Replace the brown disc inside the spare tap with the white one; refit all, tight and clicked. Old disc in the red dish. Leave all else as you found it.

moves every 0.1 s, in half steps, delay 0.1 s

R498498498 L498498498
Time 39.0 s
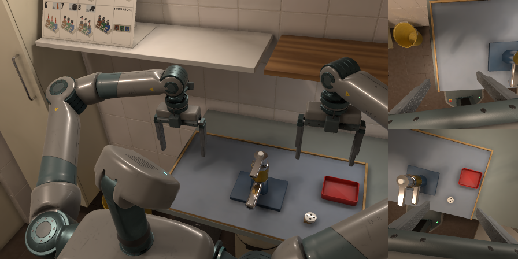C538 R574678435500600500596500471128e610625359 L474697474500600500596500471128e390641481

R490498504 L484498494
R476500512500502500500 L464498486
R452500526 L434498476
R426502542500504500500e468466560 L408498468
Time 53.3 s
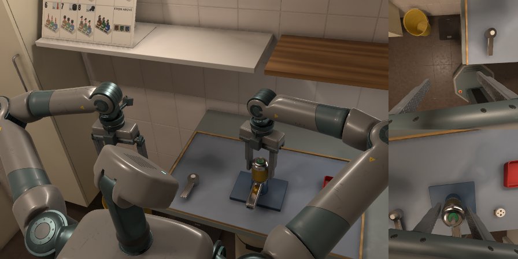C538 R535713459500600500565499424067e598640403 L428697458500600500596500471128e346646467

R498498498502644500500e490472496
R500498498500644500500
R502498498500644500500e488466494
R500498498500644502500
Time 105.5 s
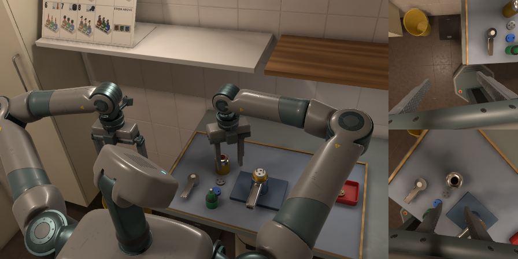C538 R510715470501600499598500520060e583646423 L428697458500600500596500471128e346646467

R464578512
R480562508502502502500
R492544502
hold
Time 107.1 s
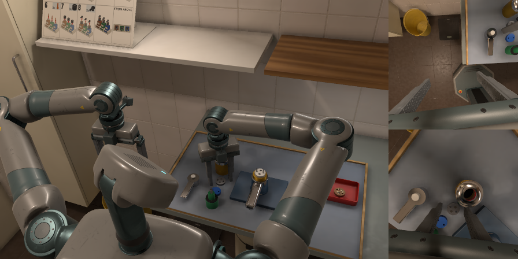C538 R503734472500600500598500521060e577658431 L428697458500600500596500471128e346646467

R502498498500500500460
R502498498500500500460
R502498498500500500460
R500498498502500500490
R500496498502500500490
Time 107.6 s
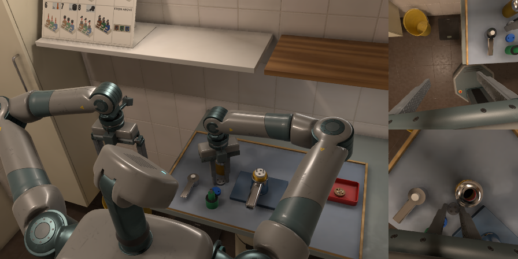C538 R503734472500600500598500521034e577658431 L428697458500600500596500471128e346646467

R500484498500500500490
R502466498e498476496
R504438496
R510414494
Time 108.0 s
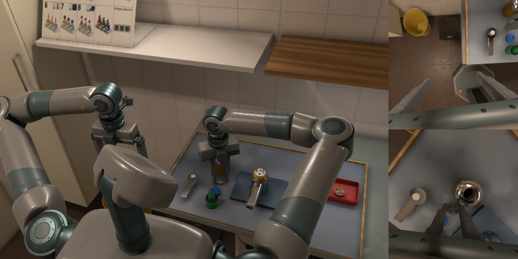C538 R503732472500600500598500521033e577657431 L428697458500600500596500471128e346646467

R528398486
R548396478
R570406468
R586418462
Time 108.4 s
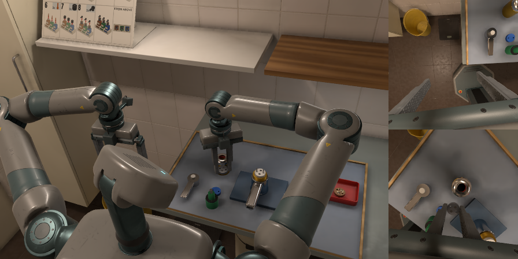C538 R507717471500600500598500521033e579648427 L428697458500600500596500471128e346646467

R596434458500500500500e568474426
R600446456e570482422
R596464456e564492426
R586480460
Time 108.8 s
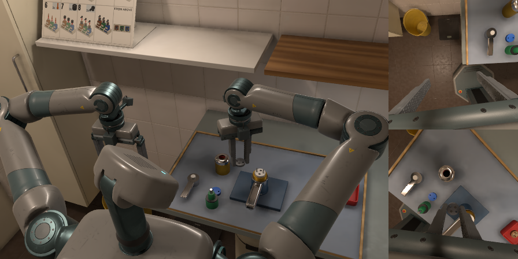C538 R522705465500600500598500521033e590643415 L428697458500600500596500471128e346646467

R566500470
R544512480
R524514490
hold
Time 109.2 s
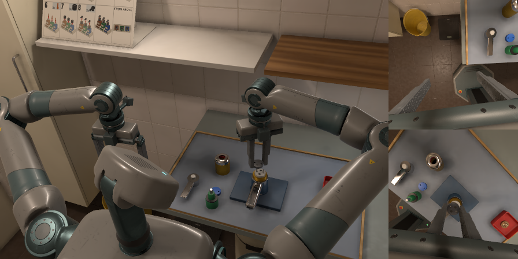C538 R534704460500600500598500521033e599644405 L428697458500600500596500471128e346646467

hold
hold
R498502496
R498508496
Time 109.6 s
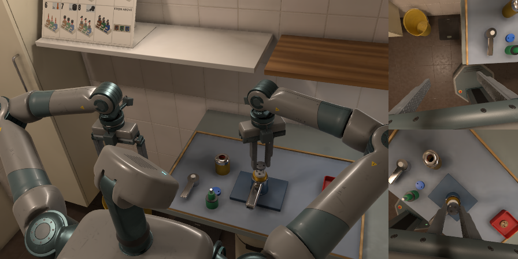C538 R535705459500600500598500521033e600645404 L428697458500600500596500471128e346646467

R498516496
R498520498
R500522498
R500520498
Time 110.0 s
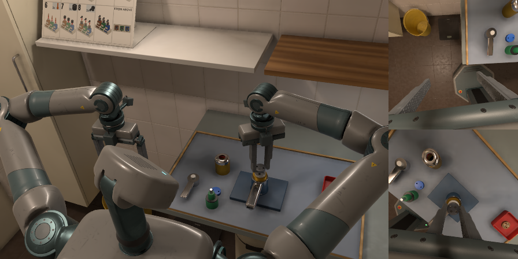C538 R535708459500600500598500521033e600647405 L428697458500600500596500471128e346646467

R500516498
R500512498
R500508498
hold
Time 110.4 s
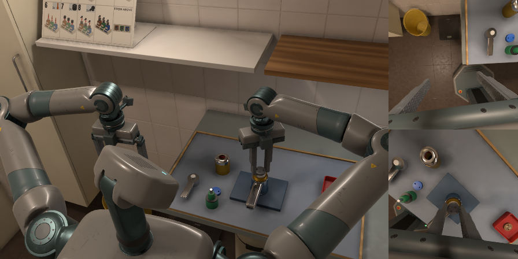C538 R535711459500600500598500521033e600648405 L428697458500600500596500471128e346646467

hold
R500500498500500500513
hold
hold
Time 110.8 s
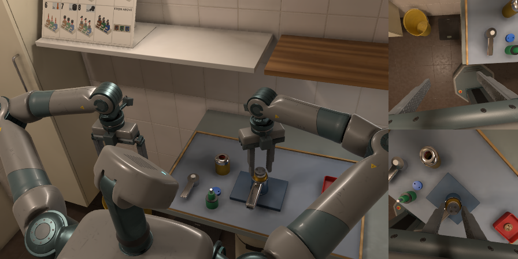C538 R535711459500600500598500521046e600649405 L428697458500600500596500471128e346646467

hold
R498496498500500500514
R498482498
R496466498
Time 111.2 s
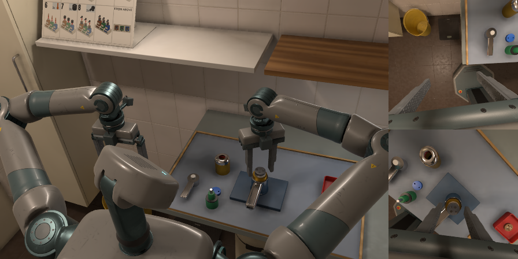C538 R535711459500600500598500521060e600649405 L428697458500600500596500471128e346646467

R476452498e482468510
R452450500
R418468502
R392496502
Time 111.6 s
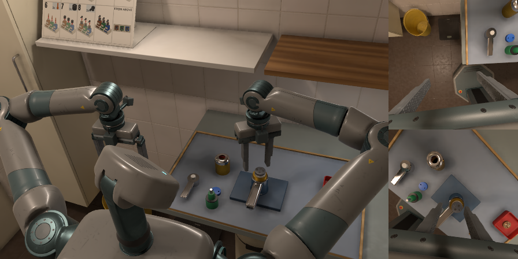C538 R530704459500600500598500521060e598644406 L428697458500600500596500471128e346646467

R378524504e428492576
R378544502e426500576
R390564502
R406580500
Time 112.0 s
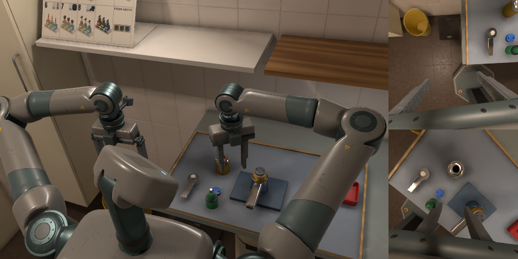C538 R511708460501600500598499521060e586642418 L428697458500600500596500471128e346646467

R430590500
R454588500
R474574498
R488556498
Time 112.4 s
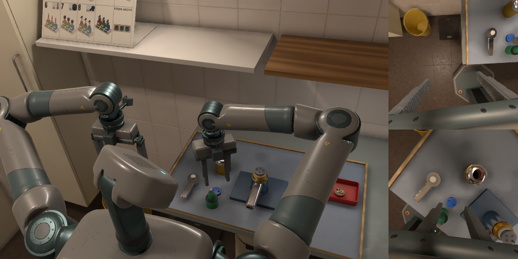C538 R499723461501600499598499521060e577648428 L428697458500600500596500471128e346646467

R496534498
hold
hold
hold
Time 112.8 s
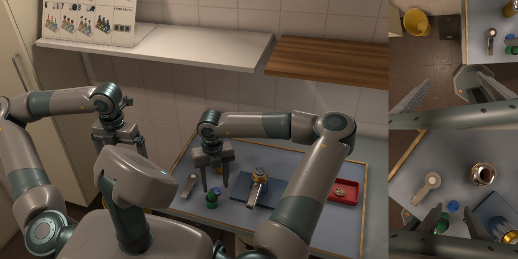C538 R498729461500600500598500521060e577653430 L428697458500600500596500471128e346646467

hold
R502510498
R502522498e502510502
R502530496
R502528498
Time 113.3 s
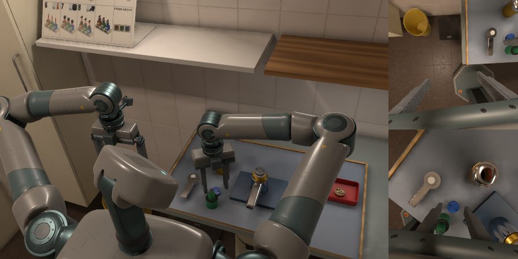C538 R498731461500600500598500521060e577654430 L428697458500600500596500471128e346646467

R500518496
R500508498
hold
hold
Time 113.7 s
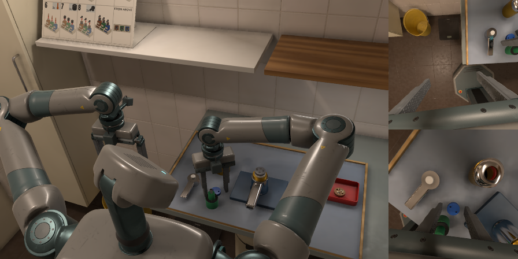C538 R498734460500600500598500521060e577655431 L428697458500600500596500471128e346646467

R502498498502500500460
R502498498502500500460
R502498498500500500460
R500498498500500502466
R500496498
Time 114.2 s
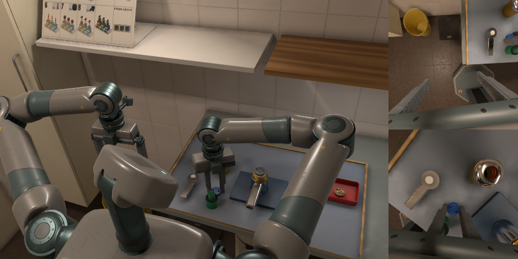C538 R498734460500600500598500521034e577655431 L428697458500600500596500471128e346646467

R502484498
R504466498
R512438498
R524416496
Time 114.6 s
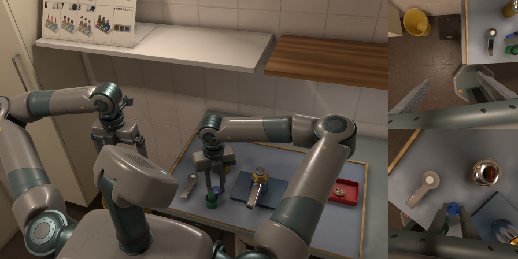C538 R499731461499600500598501521033e578653429 L428697458500600500596500471128e346646467

R542402494
R560400494e538450452
R580406494e548456442
R594416494e554466436
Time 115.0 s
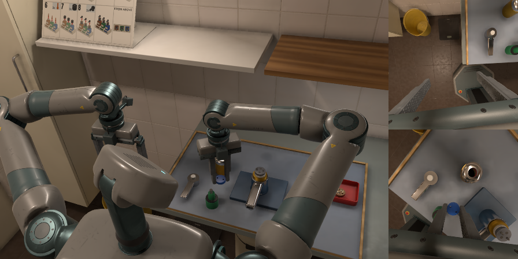C538 R506716460499600500598501521033e584645422 L428697458500600500596500471128e346646467

R604430492e560480432
R608444492e560492432
R604464492500500498500e556504438
R594482494e548510446
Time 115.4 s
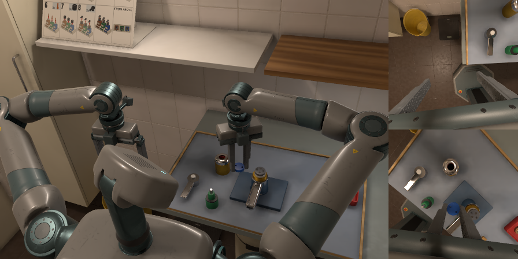C538 R523704460499600500598501521033e594642410 L428697458500600500596500471128e346646467

R572500496
R548512496
R526514496
hold
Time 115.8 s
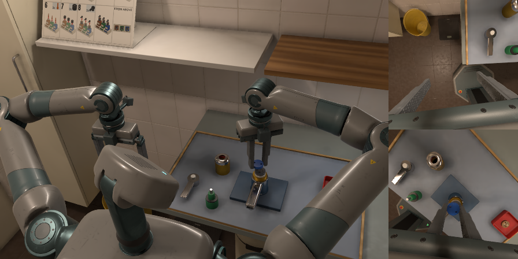C538 R534704459500600500598500521033e600645404 L428697458500600500596500471128e346646467

hold
hold
R500502498
R498504498500498500500
R498510498
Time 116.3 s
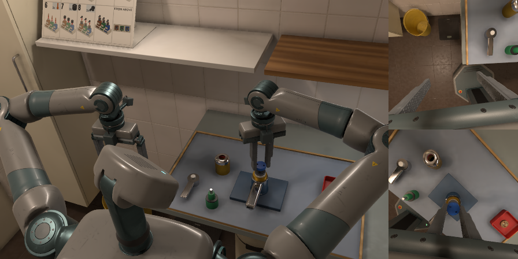C538 R535705459500600500598500521033e600645404 L428697458500600500596500471128e346646467

R498514498
R500516498
R500516498
hold
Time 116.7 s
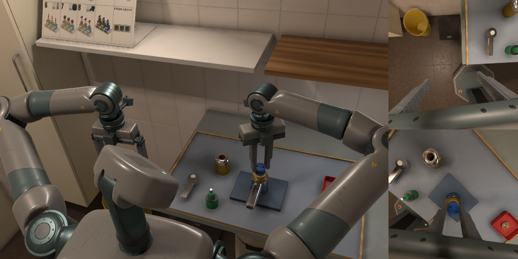C538 R535708459500600500598500522033e600647404 L428697458500600500596500471128e346646467

hold
hold
hold
R500498498500500500513
hold
